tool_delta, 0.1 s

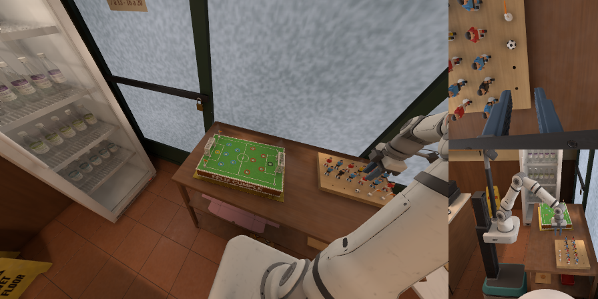R 578 502 342, -1 100 0, -35 0 -94, 26. Base. Camera 679, 0 72 69, 100 0 0

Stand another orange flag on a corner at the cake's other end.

R562488517500501501500
